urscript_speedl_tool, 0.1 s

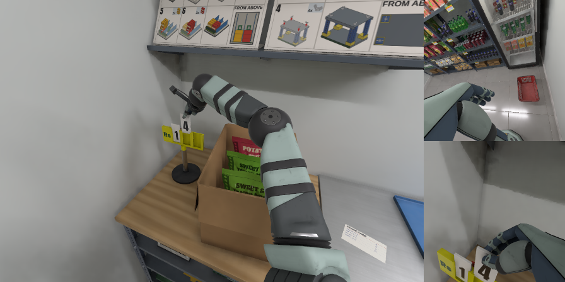R -110 325 697, -56 80 23, 36 -2 93, 0, tips 12 32 105, 20 46 105, 5 45 105, -9 37 47. L -432 116 -336, -30 93 21, -29 -30 91, 81, tips 13 10 103, 18 -89 104, 3 -89 105, -11 -90 102. Base. Head -47 33. Camera 1575, 0 54 84, 100 0 0

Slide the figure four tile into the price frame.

speedl(in_tool([-0.039, -0.004, 0.053, 0.00, 0.00, 0.00]), a=5) # right
rq_move(255) # right
set_thumb([0.000, 0.000, 0.000]) # right
set_index([0.000, 0.000, 0.000]) # right
set_middle([0.000, 0.000, 0.000]) # right
set_ring([0.000, 0.000, 0.000]) # right
speedl(in_tool([0.000, 0.000, 0.000, 0.00, 0.00, 0.00]), a=5) # left
rq_move(0) # left
set_thumb([0.000, 0.000, 0.000]) # left
set_index([0.000, 0.000, 0.000]) # left
set_middle([0.000, 0.000, 0.000]) # left
set_ring([0.000, 0.000, 0.000]) # left
set_base([0.000, 0.000, 0.00])
set_head([0.00, 0.00])
